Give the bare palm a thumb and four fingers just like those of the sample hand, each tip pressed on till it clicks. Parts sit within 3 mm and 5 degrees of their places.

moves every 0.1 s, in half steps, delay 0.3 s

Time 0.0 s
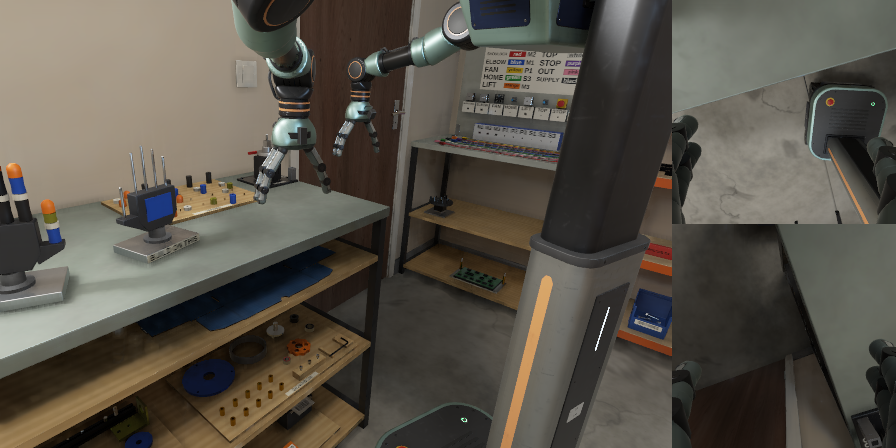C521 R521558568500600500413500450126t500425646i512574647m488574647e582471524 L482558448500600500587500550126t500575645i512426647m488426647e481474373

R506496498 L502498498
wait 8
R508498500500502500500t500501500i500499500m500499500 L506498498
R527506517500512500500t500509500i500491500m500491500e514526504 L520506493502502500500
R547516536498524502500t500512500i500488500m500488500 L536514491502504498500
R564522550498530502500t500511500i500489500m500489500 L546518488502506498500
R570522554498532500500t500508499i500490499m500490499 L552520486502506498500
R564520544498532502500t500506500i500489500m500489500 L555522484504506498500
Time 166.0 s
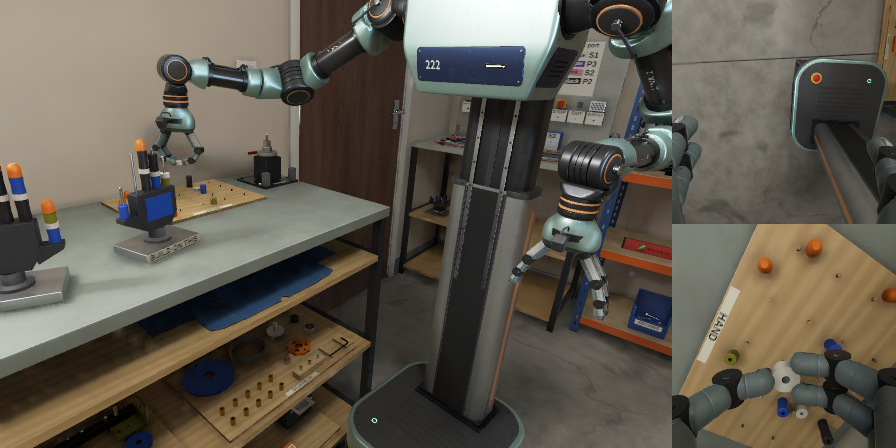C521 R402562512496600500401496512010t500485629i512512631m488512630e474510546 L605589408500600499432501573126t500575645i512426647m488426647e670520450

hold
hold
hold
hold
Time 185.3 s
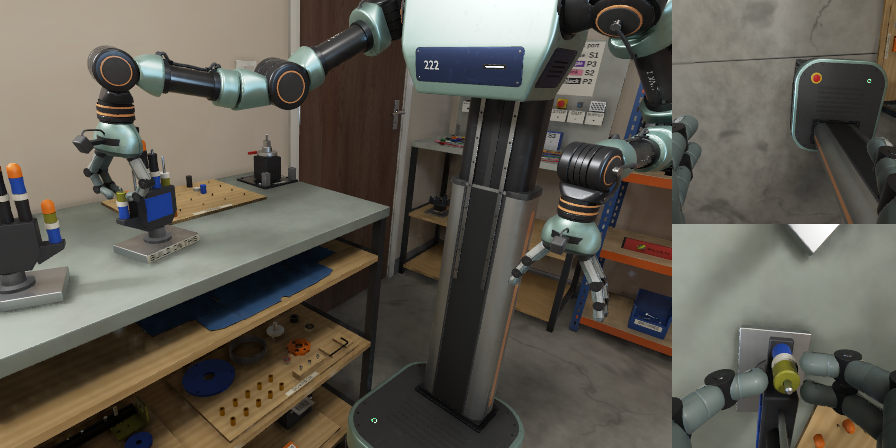C521 R402561434491600503405490530021t500480629i512519631m488519631e473507477 L604590407500600500432500573126t500575645i512426647m488426647e670520450

R471416506500498500500
R456410516500492500500
R451422532500488500500
R455440548500484500500
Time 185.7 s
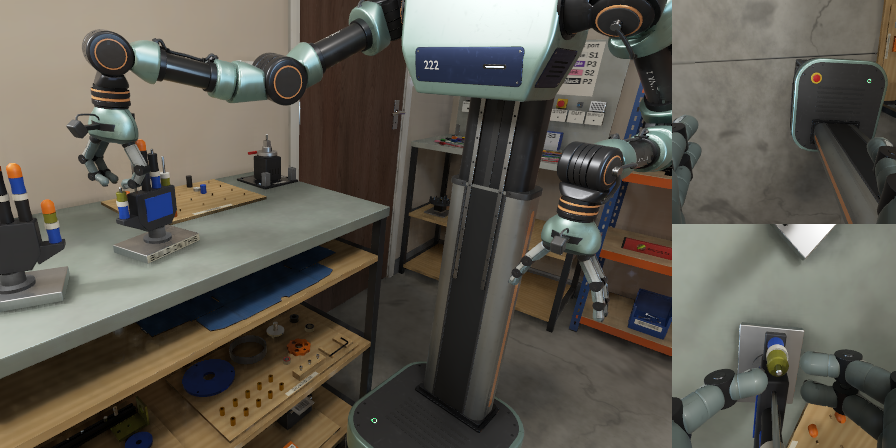C521 R399550434490599503405490529022t500480629i512519631m488519631e470502476 L604590407500600500432500573126t500575645i512426647m488426647e670520450

R464464573500484500500
R472482593500482500500
R485502609500482500500
R494516614500484500500
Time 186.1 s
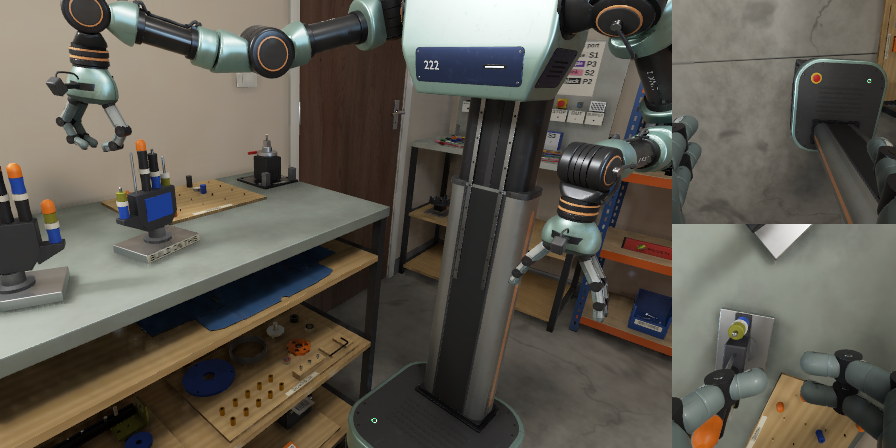C521 R389537443490600502402490519022t500480629i512519631m488519631e464492480 L604590407500600500432500573126t500575645i512426647m488426647e670520450

R500526613500484500500
R504530611500486500500
R507534609500488500500
R507536609499488498500
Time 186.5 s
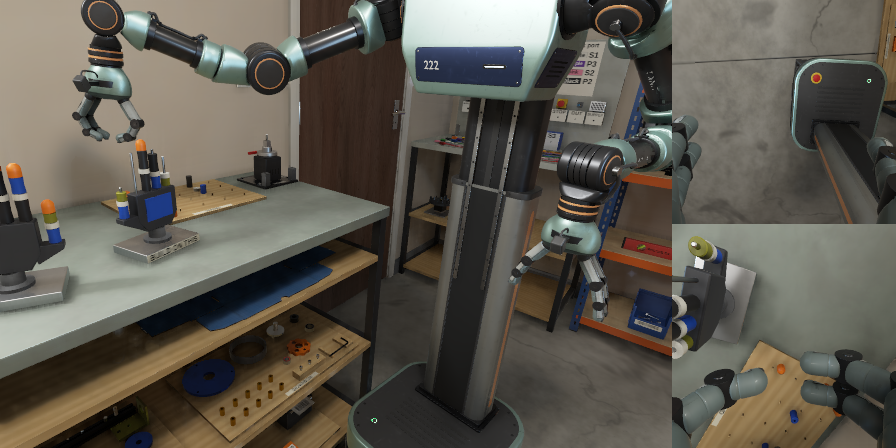C521 R386540466490599501401490507022t500480629i512519631m488519631e462503498 L604590407500600500432500573126t500575645i512426647m488426647e670520450

R508536611499488498500
R507536609500490500500
R508538606500490500500
R508538606500490500500
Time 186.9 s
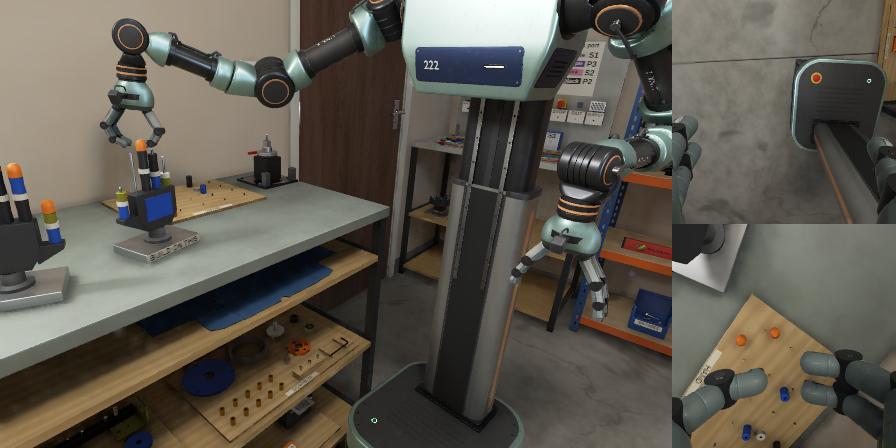C521 R387548489490600500400490498022t500480629i512519631m488519631e464509519 L604590407500600500432500573126t500575645i512426647m488426647e670520449

R509538608500492500500
R510538605500492500500
R508540606500492500500
R507540605500492500500
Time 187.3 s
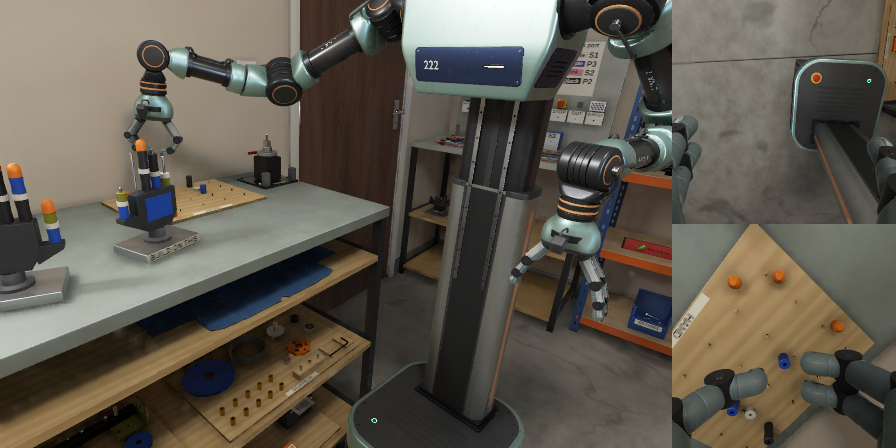C521 R389557512490600499401490491022t500480629i512519631m488519631e469508539 L604590407500600500432500573126t500575645i512426647m488426647e670520449

R509540608500492500500
R509538604500494500500
R508538597500496500500
R508532584500496500500
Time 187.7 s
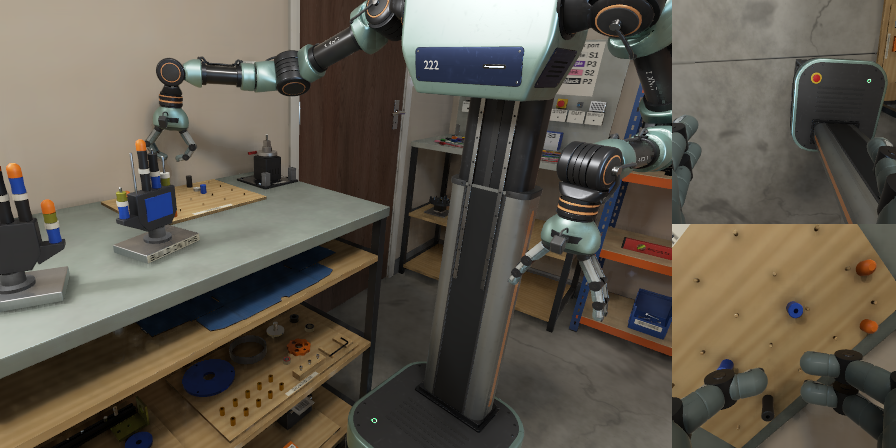C521 R390566534491600499402491485022t500480629i512519631m488519631e473502553 L604590407500600500432500573126t500575645i512426647m488426647e670520449

R508526568
R507520553
R504510529
hold
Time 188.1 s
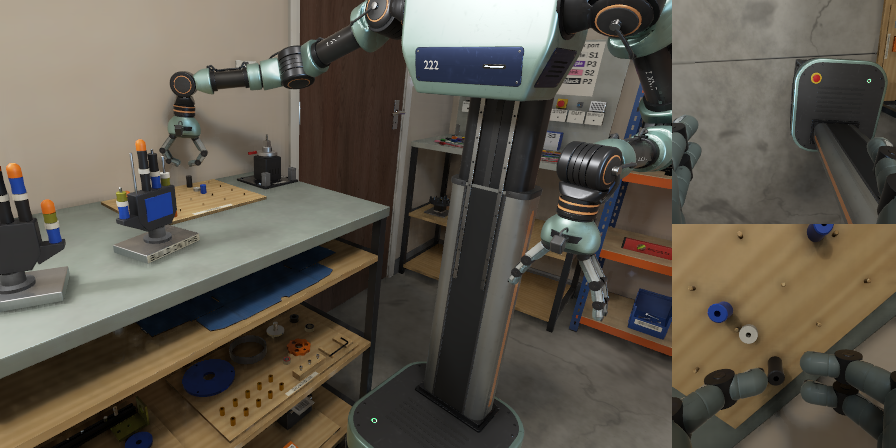C521 R391573553491600498402491482022t500480629i512519631m488519631e475499558 L604590408500600500432500573126t500575645i512426647m488426647e670520449

hold
hold
hold
hold
R503496496
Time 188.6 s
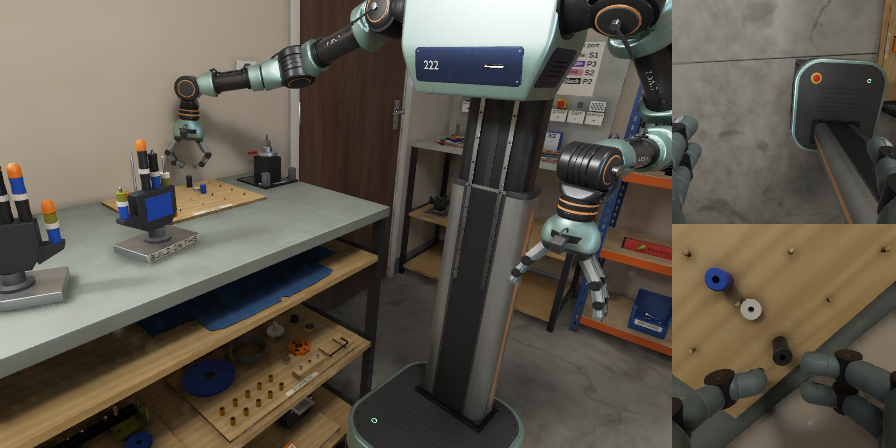C521 R392575557491600498402491482022t500480629i512519631m488519631e475499558 L604590407500600500432501573126t500575645i512426647m488426647e670520449

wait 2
R502498499
hold
R502500499
R500516500
R498534501
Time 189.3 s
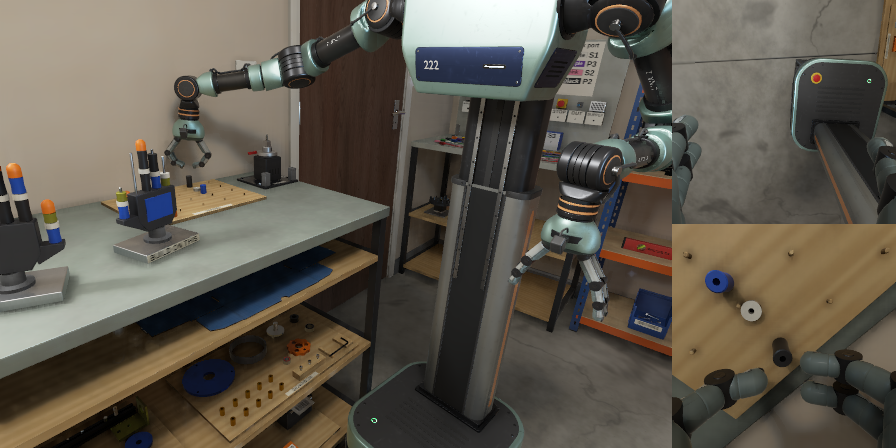C521 R392575556491600498402491482022t500480629i512519631m488519631e475499558 L604590407500600500432501573126t500575645i512426647m488426647e670520449

R500544500
R502538499
R502526499
R502514499
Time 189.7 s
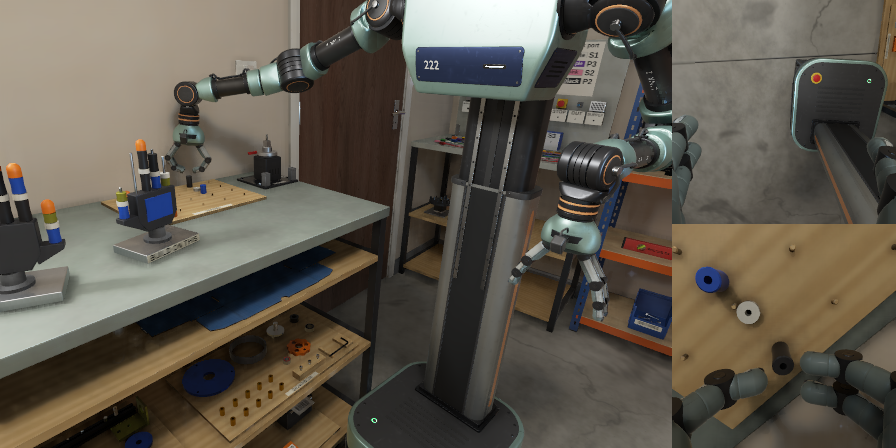C521 R391581556491600498402491483022t500480629i512519631m488519631e473503553 L604590407500600500432501573126t500575645i512426647m488426647e670520449

hold
R502500499
hold
hold
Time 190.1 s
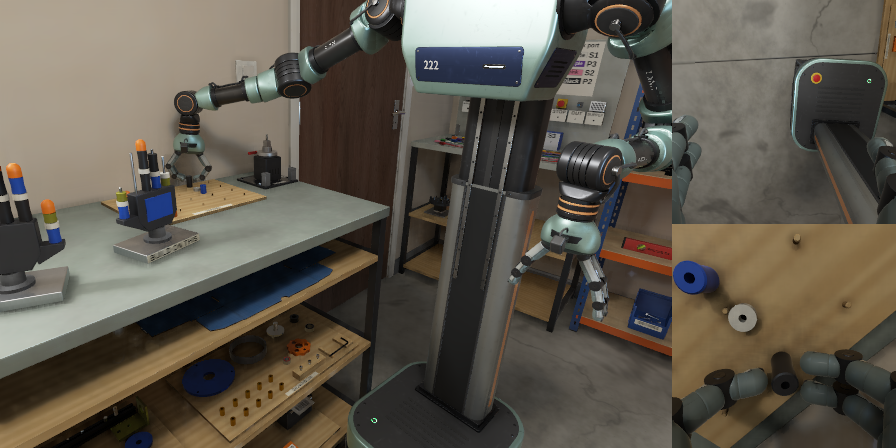C521 R391585556491600498402491482022t500480629i512519631m488519631e473505550 L604590407500600500432501573126t500575645i512426647m488426647e670520449

Rt500505500i500496500m500495500
R503498501t500506500i500495500
Ri500495500m500495500
R503496501t500503500i500495500m500495500
Rt500503500i500495500m500495500
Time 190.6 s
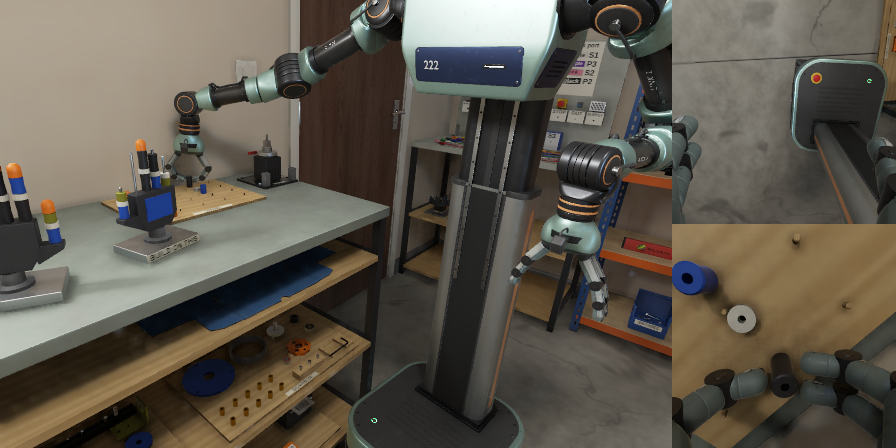C521 R391585556491600498402491482018t500482629i512517631m488517631e473505550 L604590407500600500432501573126t500575645i512426647m488426647e670520449

Rt500498500i500495500m500500499
Rt500500499i500499499m500499499
Rt500503497i500498498m500497498
Rt500506497i500498498m500495498
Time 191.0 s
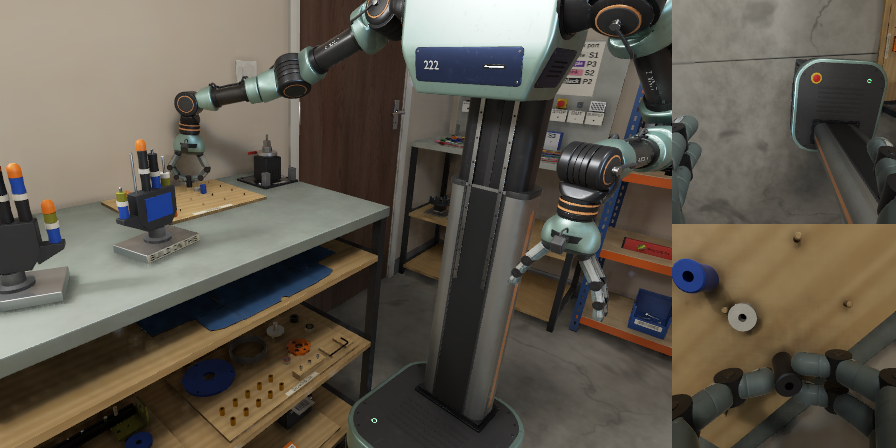C521 R391585557491600498402491482009t500486630i512512631m488512631e473505550 L604590407500600500432501573126t500575645i512426647m488426647e670520449

Rt500504498
Rt500504498
hold
R502494499t500505498i500496499m500495498
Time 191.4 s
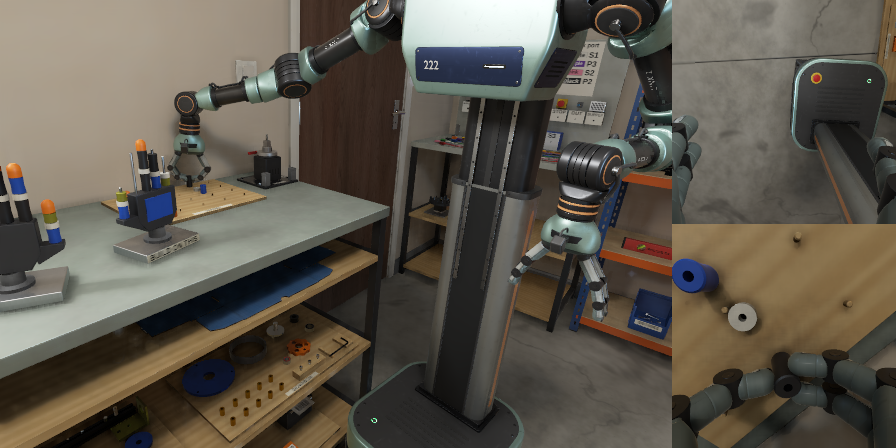C521 R391585557491600498402491482008t500486629i512511630m488511630e473505550 L604590407500600500432501573126t500575645i512426647m488426647e670520449

R500480496
R501464488i500496498
R499456469t500506497m500494497
R498456449500502500500
R497454425500506500500i500496498
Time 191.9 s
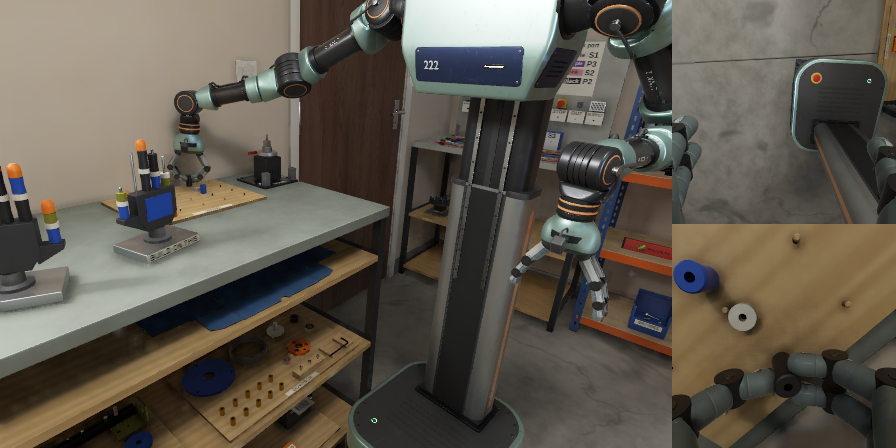C521 R391584556491600498402491483008t500486629i512511631m488511631e473505551 L604590407500600500432501573126t500575645i512426647m488426647e670520449

R497450411500508500500
R498448406500508500500
R499448403500510500500
R501448402500510500500i500495498m500493497
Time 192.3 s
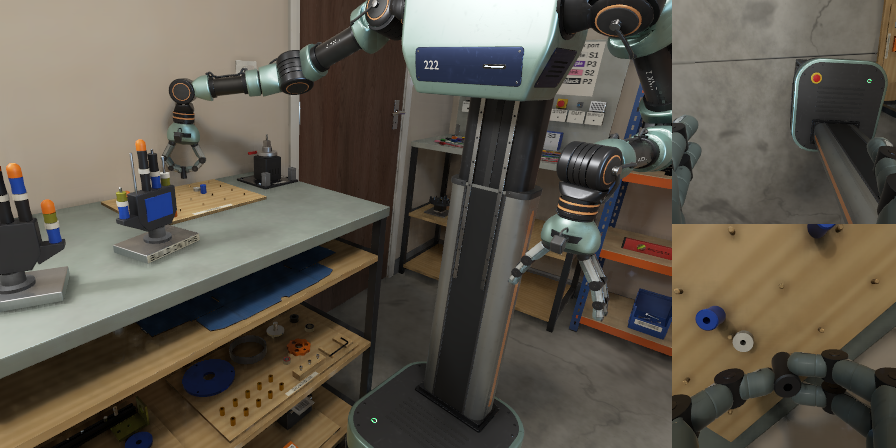C521 R390575546491600499402491484007t500486629i512511631m488511631e474503553 L604590408500600500432501573126t500575645i512426647m488426647e670520449

R500446401500508500500t500507496i500495497
R501446402498506501500
R504448403500508500500m500493496
R503448402500508500500
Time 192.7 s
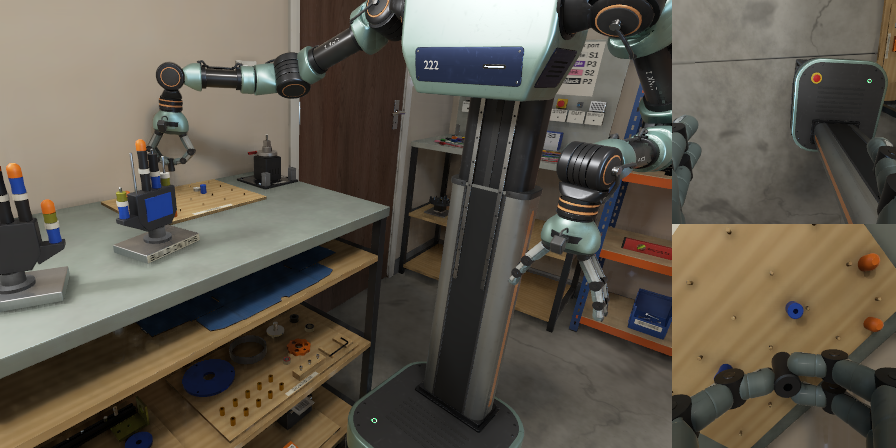C521 R389563524490600500401491492007t500486629i512511631m488511631e471506545 L604590407501600500432501573126t500575645i512426647m488426647e670520450

R503448402500508500500
R506450402500506500500
R506452402500506500500
R507452401500508500500
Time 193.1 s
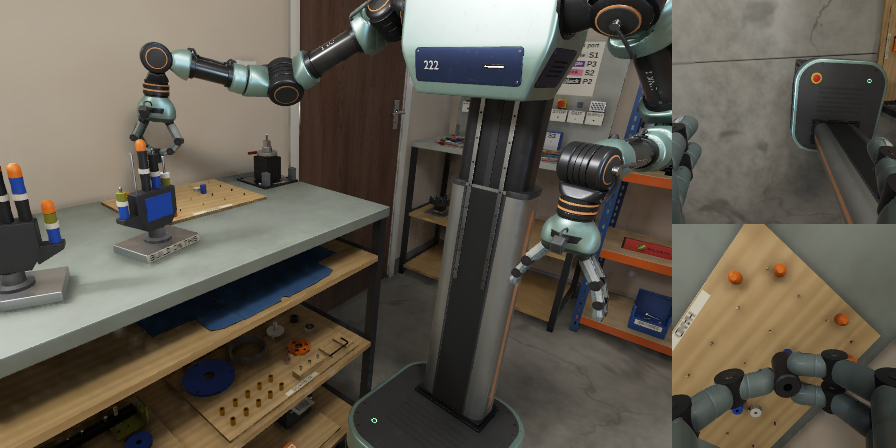C521 R389553503490600500401490497007t500486629i512511631m488511631e467509530 L604590407501600500432501573126t500575645i512426647m488426647e670520450

R509452401500508500500
R511454400500506500500
R515456402500506500500
R518458400500506500500
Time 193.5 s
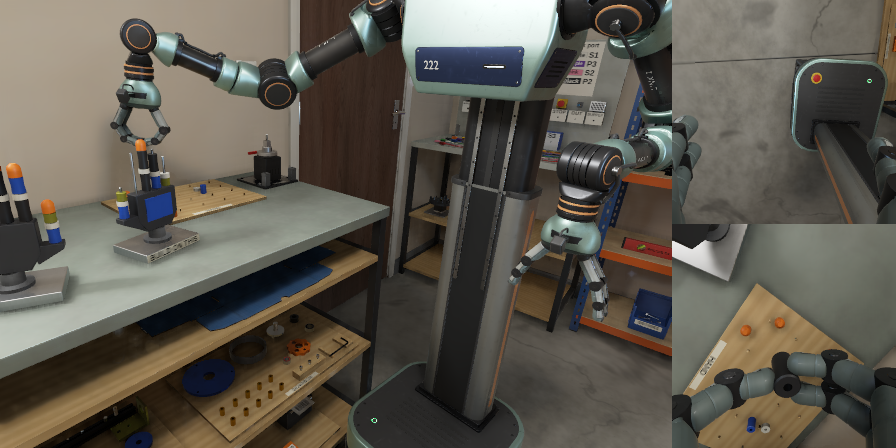C521 R390543482491600500400491503007t500486629i512511631m488511631e464509511 L604590407501600500432501573126t500575645i512426647m488426647e670520450

R523462400500506500500
R529468399501506502500
R532472400499506503500
R535474403498506501500
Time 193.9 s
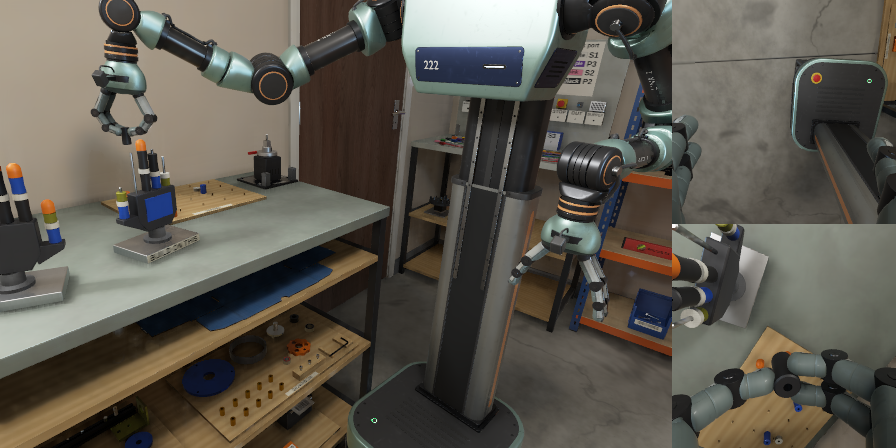C521 R393535461491600501401491507007t500486629i512511631m488511631e464504493 L604590407500600500432501573126t500575645i512426647m488426647e670520450

R536480414
R534486426500504500500
R529490442
R517492468
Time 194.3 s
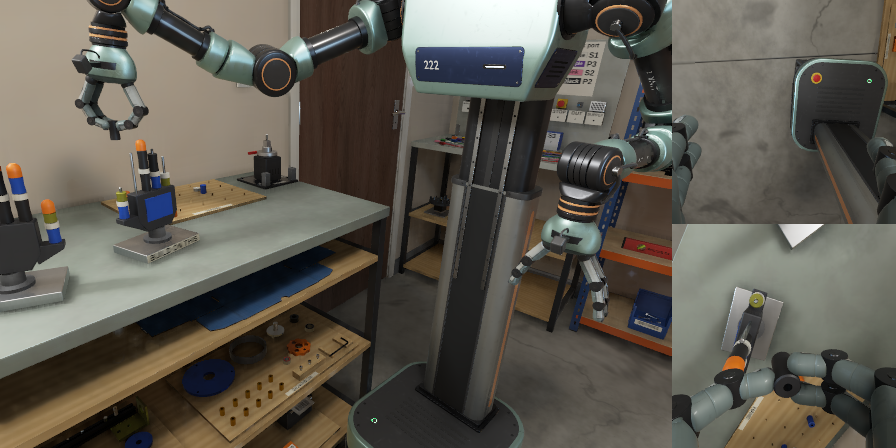C521 R399529440490600501401490511007t500486629i512511631m488511631e467499478 L604590407500600500432500573126t500575645i512426647m488426647e670520450

hold
hold
hold
hold
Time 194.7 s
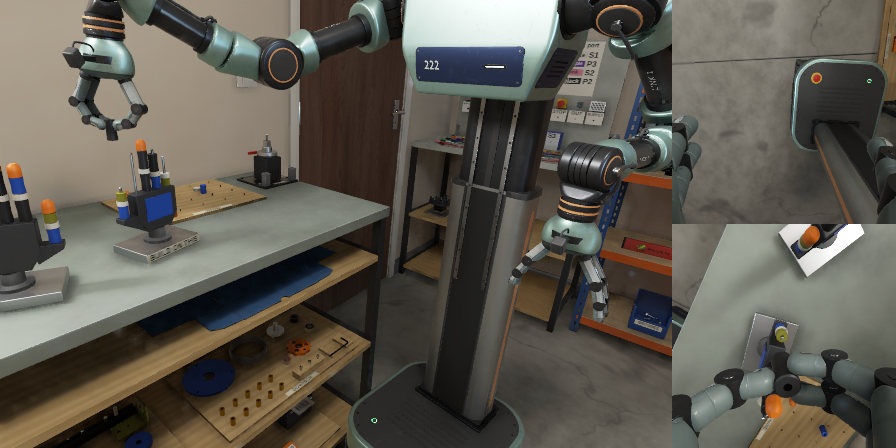C521 R404528430490600502401490513007t500486629i512511631m488511631e470497473 L604590407500600500432500573126t500575645i512426647m488426647e670520450

hold
R502498504
hold
hold
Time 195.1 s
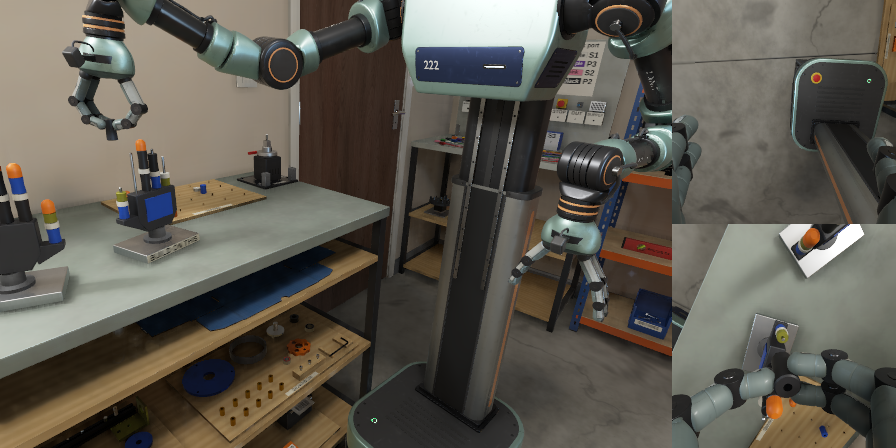C521 R403528430490600501401490513007t500486629i512511631m488511631e470497473 L604590407500600500432500573126t500575645i512426647m488426647e670520450

hold
Rt500507497m500492495 B497500497
B489500489
B482500482
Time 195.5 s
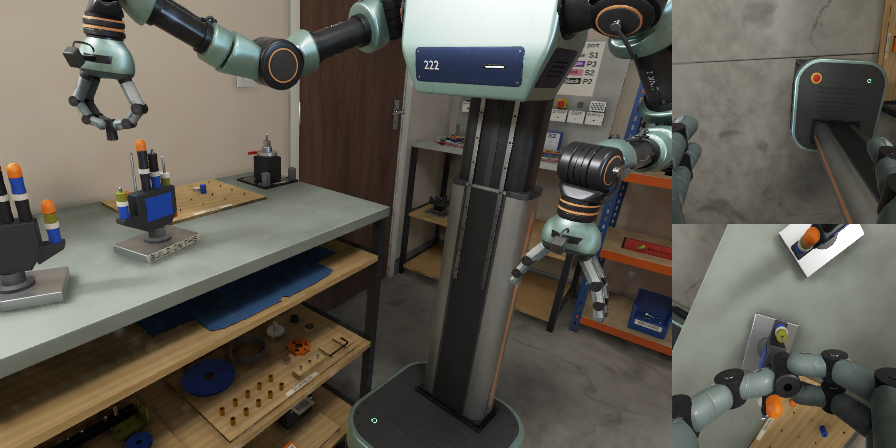C521 R403528430490600501401490513007t500486629i512511631m488511631e470497473 L604590407500600500432500573126t500575645i512426647m488426647e670520450

B484500484
R507494508
hold
hold
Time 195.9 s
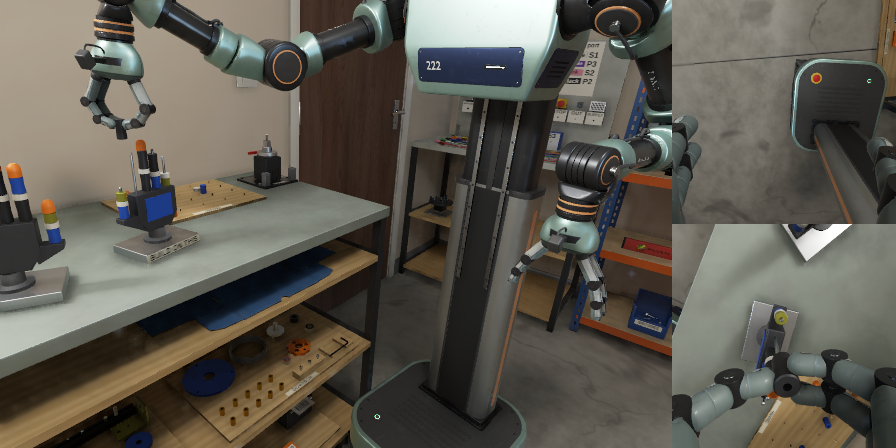C521 R406528442490600502402490517007t500486629i512511631m488511631e473498482 L605590411500600500435500576126t500575645i512426647m488426647e673520450

hold
hold
hold
hold
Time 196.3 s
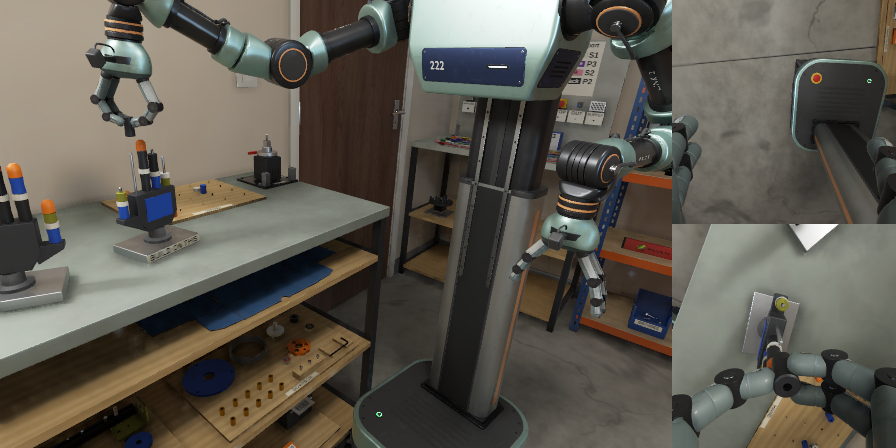C521 R405529441491600502402491517007t500486629i512511631m488511631e473497482 L605590410501600500435500576126t500575645i512426647m488426647e673520450

hold
hold
hold
hold
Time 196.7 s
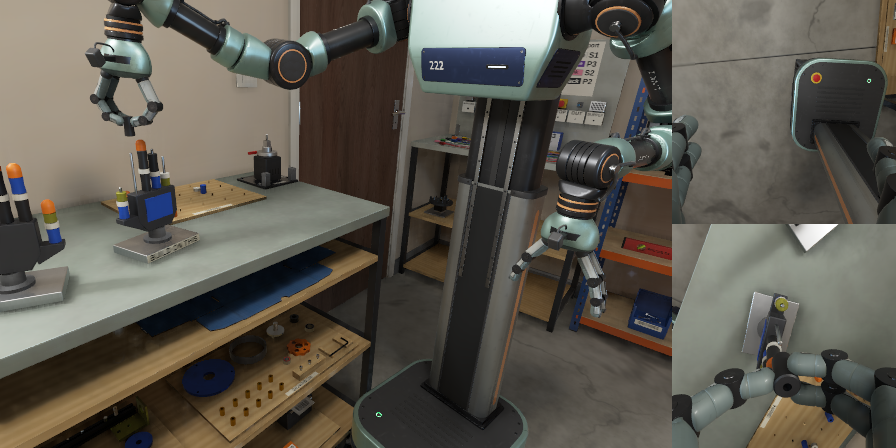C521 R406528442490600502402490517007t500486629i512511631m488511631e473497482 L605590411500600500435500576126t500575645i512426647m488426647e673520450

hold
hold
hold
hold
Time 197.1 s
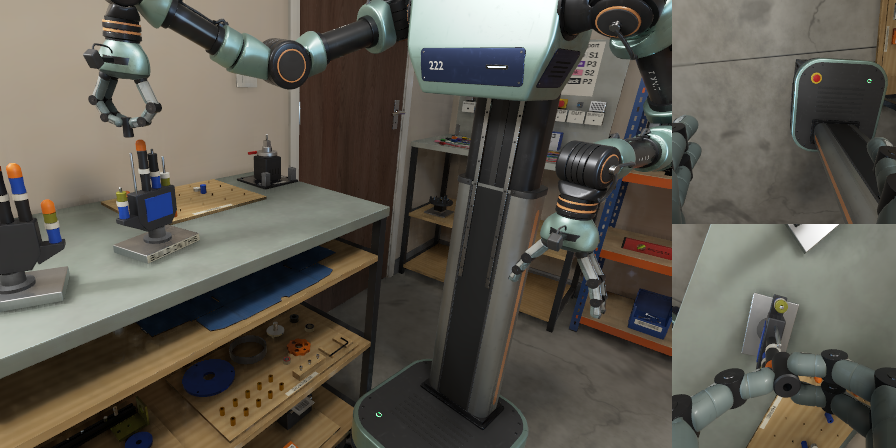C521 R405528441491600502402490517007t500486629i512511631m488511631e473497482 L605590410500600500435500576126t500575645i512426647m488426647e673520450

hold
hold
hold
hold
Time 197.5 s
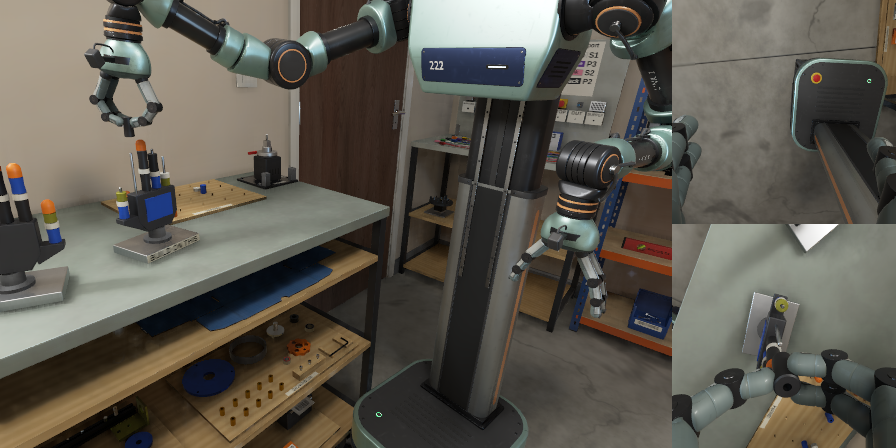C521 R406528442491600502402490517007t500486629i512511631m488511631e473497482 L605590410500600500435500576126t500575645i512426647m488426647e673520450

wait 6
R502514499
R501532497503500501500
R501534497
R502520499
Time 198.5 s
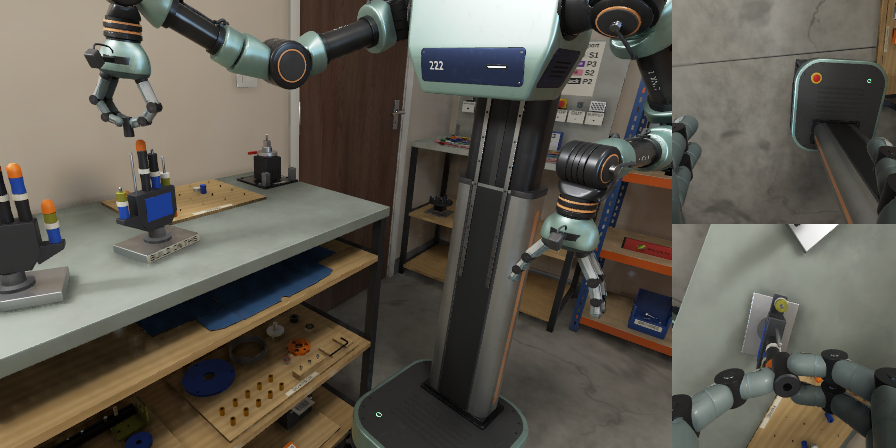C521 R406528442490600502402490517007t500486629i512511631m488511631e474498482 L605590410500600500435500576126t500575645i512426647m488426647e673520450

R504514502
R504510502
R501508502
R501506502
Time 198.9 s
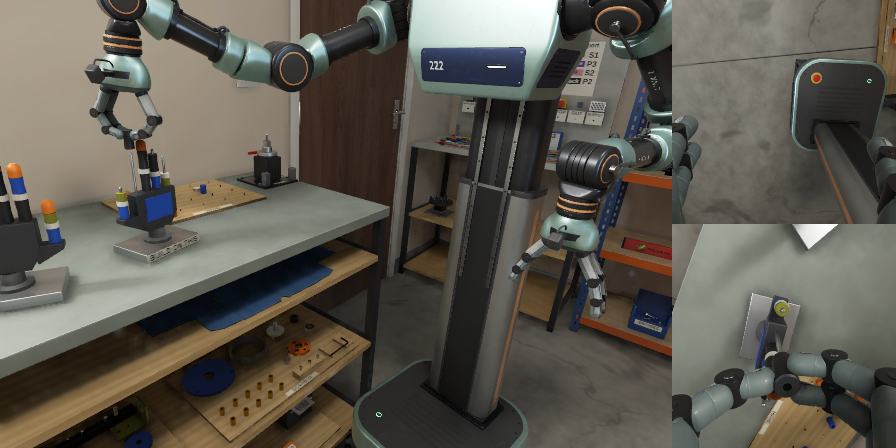C521 R405534441490599503402490517007t500486629i512511631m488511631e475500481 L605590410500600500435500576126t500575645i512426647m488426647e673520450

R501504502i500496498m500492494
hold
hold
hold
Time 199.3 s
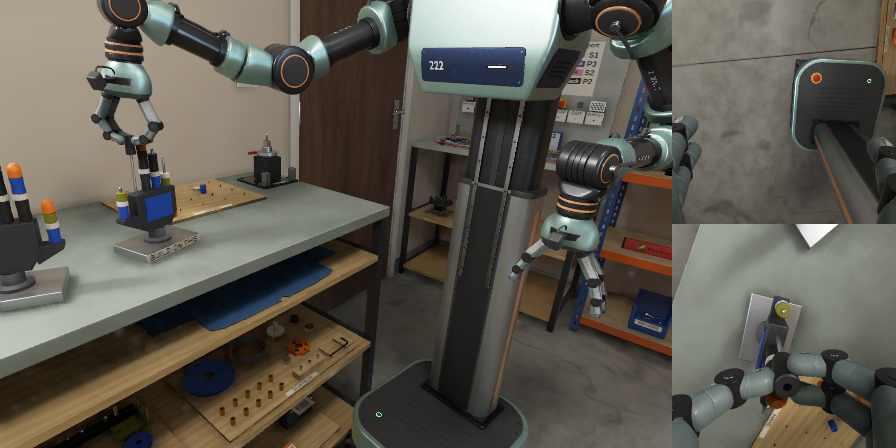C521 R405537441490599503402490517007t500486629i512511630m488511631e475500482 L605590410500600500435500576126t500575645i512426647m488426647e673520450

hold
R503516501
R503536501
R504552502
R501556502
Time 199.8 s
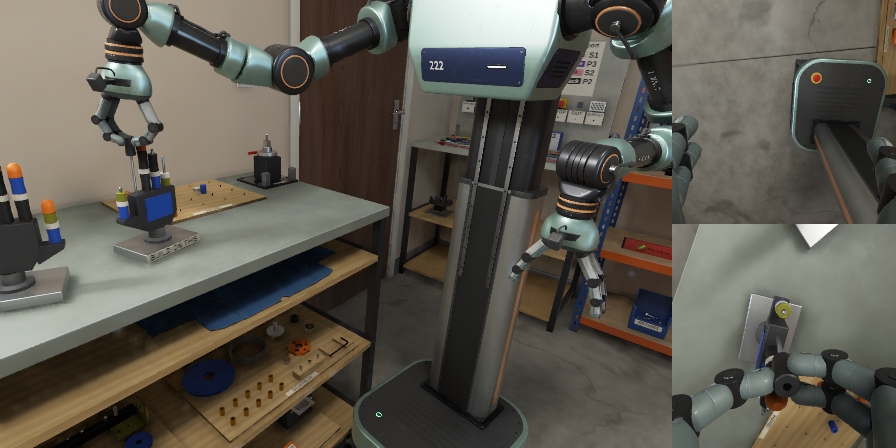C521 R405537441490599503402490517007t500486629i512511631m488511630e475501482 L605590410500600500435500576126t500575645i512426647m488426647e673520450

R501552502
R503546501500500500500
R503534501
R504526502
